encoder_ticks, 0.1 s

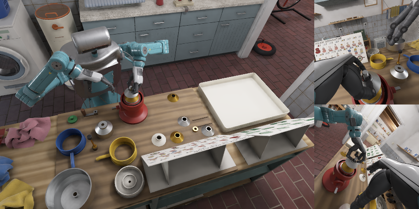R joints 140 39 -63 90 105 -86 13, 558 -121 1095, 11 13 -99, 64 75 17, 96, tips 15 -12 123, 21 106 124, 4 106 125. L joints 135 33 -74 98 92 -73 72, 589 23 1023, -8 -49 -87, -99 17 -1, 18, tips 17 -24 107, 17 -69 108, 6 -44 63. Torso joints 60. Base. Camera 1196 -289 1767, -47 40 -79, 60 80 4
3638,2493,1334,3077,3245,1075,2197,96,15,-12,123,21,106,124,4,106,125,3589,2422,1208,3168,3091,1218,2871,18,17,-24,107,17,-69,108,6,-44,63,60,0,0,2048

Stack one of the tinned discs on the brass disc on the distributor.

3638,2492,1334,3077,3244,1075,2197,96,15,-12,123,21,106,124,4,106,125,3577,2429,1204,3185,3080,1227,2879,3,17,-28,105,18,-63,106,6,-44,63,60,0,0,2048
